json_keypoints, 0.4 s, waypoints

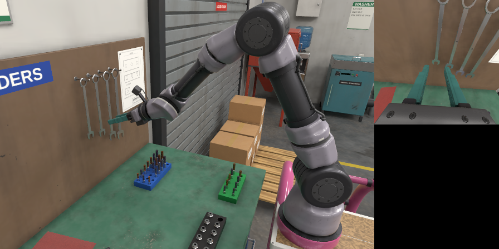R 200 -807 374, 0 -92 -38, -100 0 0, 36. Camera 939 -203 766, -84 -35 -41, -40 92 2
{"arm": {"points": [200.4, -696.6, 419.8, 228.4, -807.3, 373.7, 172.4, -807.4, 373.8]}}

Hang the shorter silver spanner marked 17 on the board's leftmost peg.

{"arm": {"points": [200.1, -688.1, 420.1, 228.2, -798.9, 374.0, 172.2, -798.9, 374.0]}}
